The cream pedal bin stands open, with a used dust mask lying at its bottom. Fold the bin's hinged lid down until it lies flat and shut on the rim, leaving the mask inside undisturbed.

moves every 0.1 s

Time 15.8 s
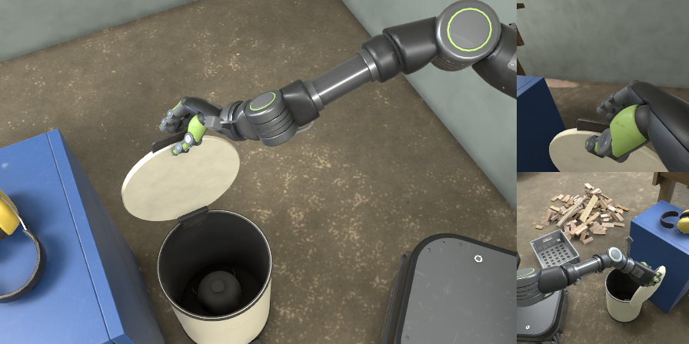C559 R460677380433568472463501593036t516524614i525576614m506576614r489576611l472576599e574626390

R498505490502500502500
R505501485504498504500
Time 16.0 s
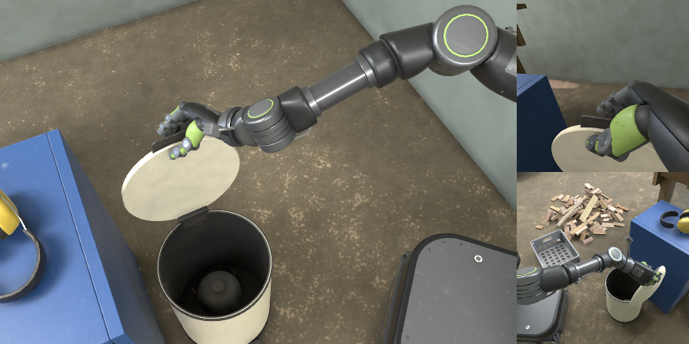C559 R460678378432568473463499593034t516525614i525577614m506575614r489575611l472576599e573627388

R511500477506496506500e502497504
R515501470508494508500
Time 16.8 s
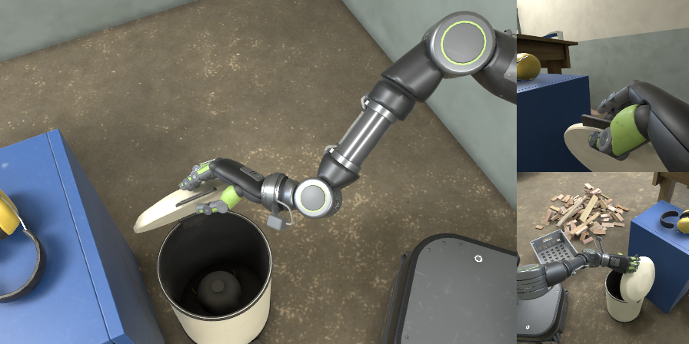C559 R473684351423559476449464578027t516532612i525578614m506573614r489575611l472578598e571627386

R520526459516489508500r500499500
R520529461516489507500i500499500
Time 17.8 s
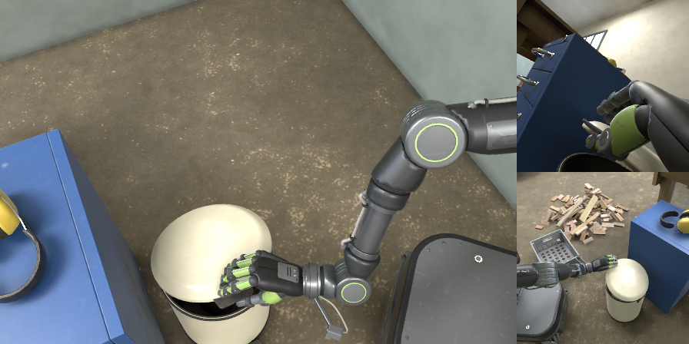C559 R488719319421559484439424523032t516526614i525576614m506574614r489575611l472576598e566651363

R508543485518493500500l500505499e512543493
R506541489516495500500e514539491
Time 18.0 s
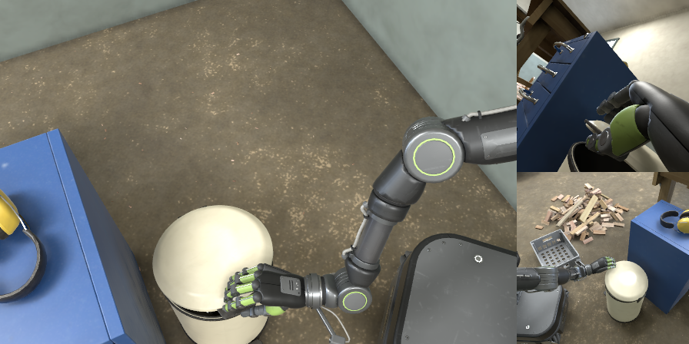C559 R489727317422561488438422511032t516526614i525575614m506574614r489574611l472578598e568660362

R504534494514496500500l500504499e513531491
R503529497512497500500t500496500i500502500m500504500r500504500l500499500e512525490
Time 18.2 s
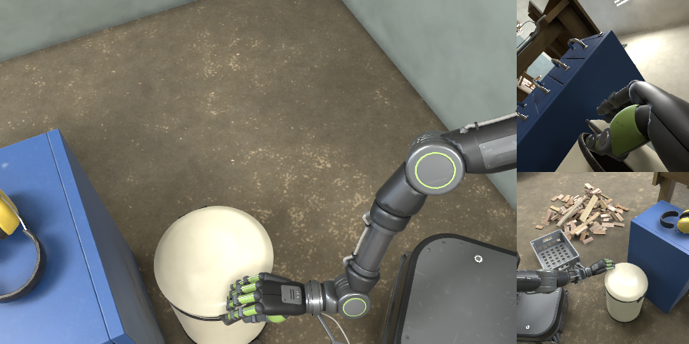C559 R490734315422562492438422502033t517526614i525575614m506574614r489574611l472581597e571666360

R501522499509498500500e511519492
R501516499506499500500t499495499m500503500l500499501e509515493
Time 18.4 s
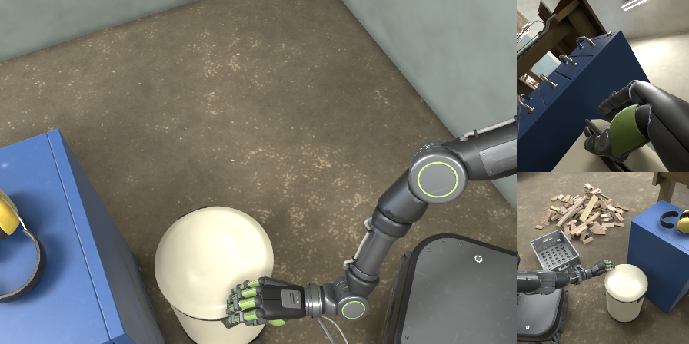C559 R490738315422562494438422497038t517523614i525577614m506577614r489577611l472579598e573670358

R500509500504499500500e506509497
hold
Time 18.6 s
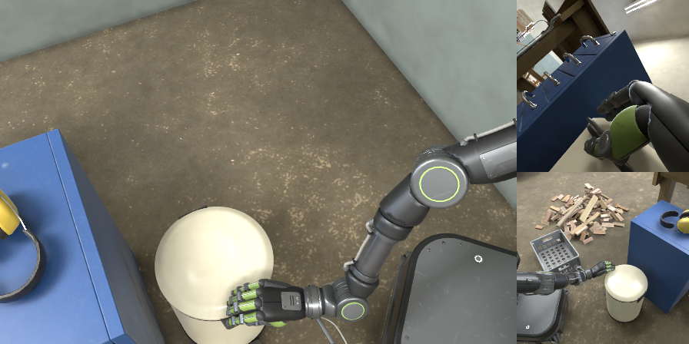C559 R490740315422562495438422495040t516521613i525577614m506578614r489578611l472580598e574672357

Rt500501500
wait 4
R500500501
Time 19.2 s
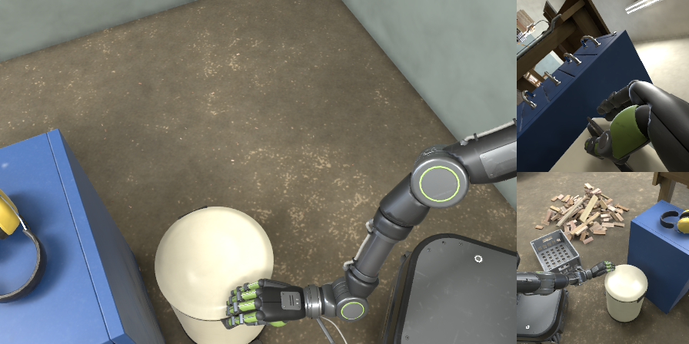C559 R490740315422562495438422495039t516522613i525577614m506578614r489578611l472579598e574672357

hold
hold
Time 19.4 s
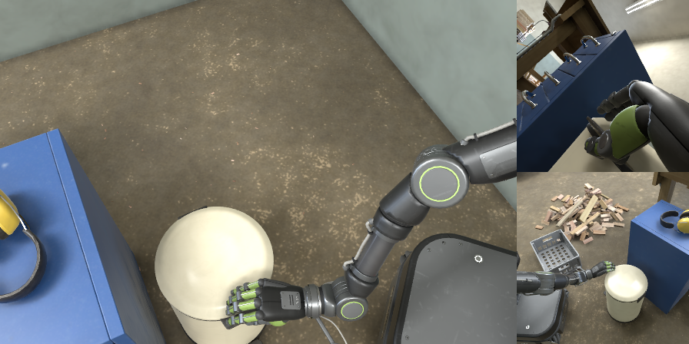C559 R490740315422562495438422495039t516522613i525577614m506578614r489578611l472579598e574672357

hold
R506499498500500499500t500493500i500507500m500507500r500508500l500506498
R512497495500500498500t500488500i500513499m500513500r500512500l500509497
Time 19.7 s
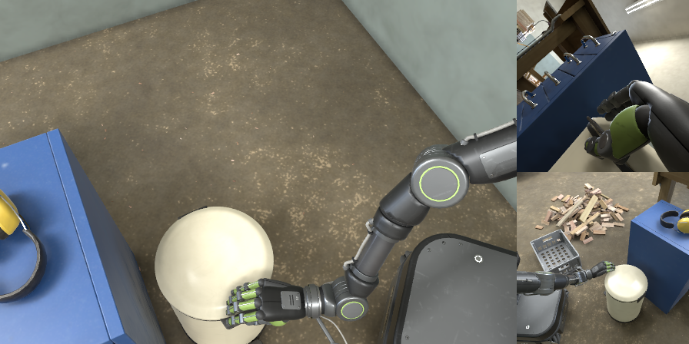C559 R491740315422562495438422495041t516522613i525578614m506579614r489580611l472580598e574672357

R519492492501500496500t500483500i500516498m500517500r500518500l499513496
R523483490501500494500t500481500i500517496m500516500r500516499l499512495
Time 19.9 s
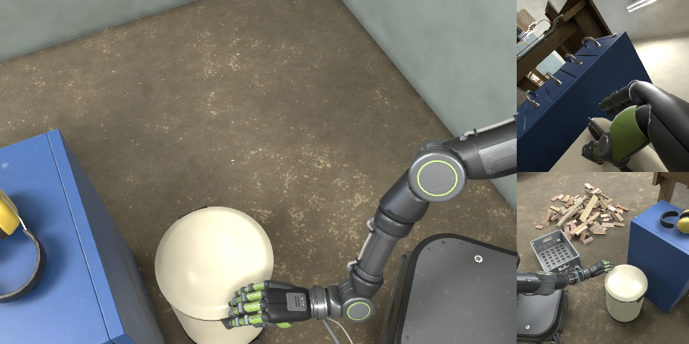C559 R494739314423564495436423495060t516513613i525588613m506589615r489590612l472588595e573670359

R522470490501500492500t500485500m500512500r500511498l499509496
R519457491500501490500t500491500m500508500r500505499
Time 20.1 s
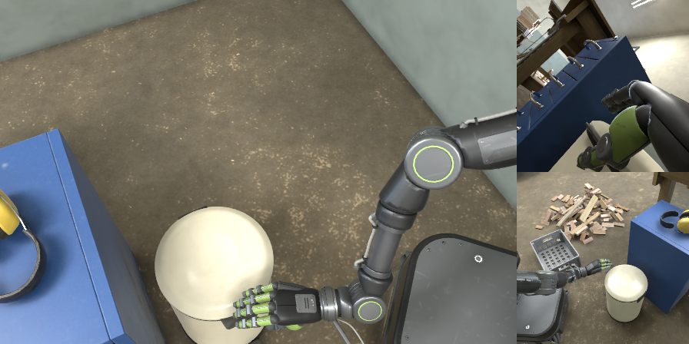C559 R499734312427568496432427494079t516501613i525596611m507598615r489599611l471593593e570664363

R514448493501500490500r500503499l499504498
R511445495501500491500r500501500
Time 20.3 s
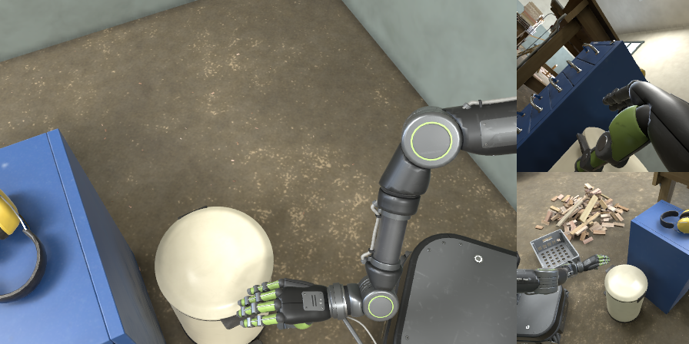C559 R502725311431573496428431495083t516498613i525598611m507601615r489602610l471596592e567655368

R506453497501500493500e496462519
R504463497500500495500e499473514
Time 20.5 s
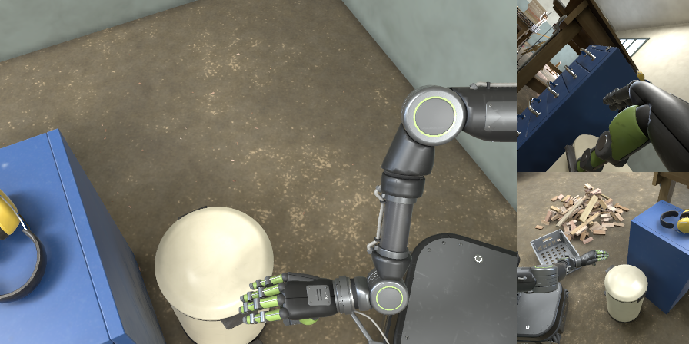C559 R503716310435576496424435494083t516498613i525598610m507602615r489602610l471597591e566647371

R502479498
hold
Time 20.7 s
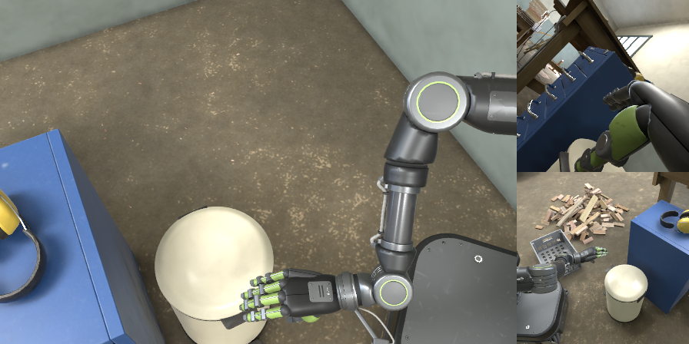C559 R504711310437577496423437494083t516498613i525598610m507602615r489602610l470597591e566643373

hold
hold
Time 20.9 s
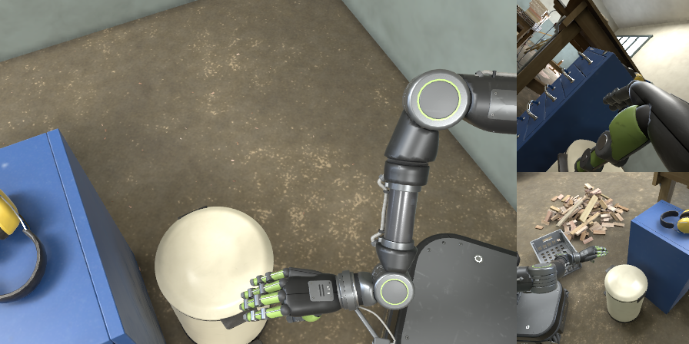C559 R504710310437577496423437494083t516498613i525598610m507602615r489602610l470597591e566643374

Rr500501500
hold
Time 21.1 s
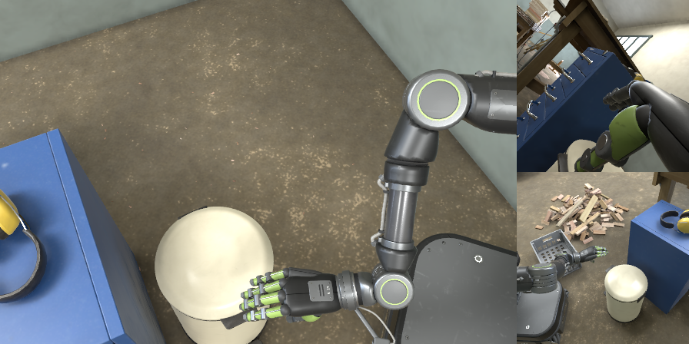C559 R504710310437577496423437494083t516498613i525598610m507602615r489602610l470597591e566643373

hold
hold
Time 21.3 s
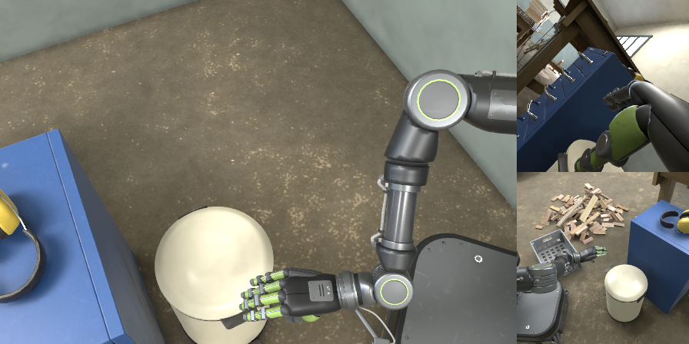C559 R504710310437577496423437494083t516498613i525599610m507602615r489601610l470597591e566643373

hold
hold
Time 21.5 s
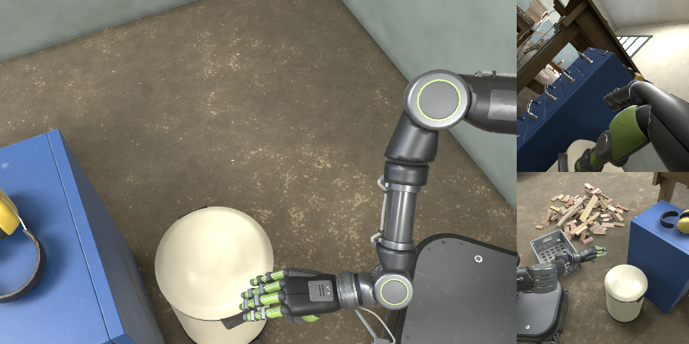C559 R504710310437577496423437494083t516498613i525599610m507602615r489601610l470597591e566643373

done
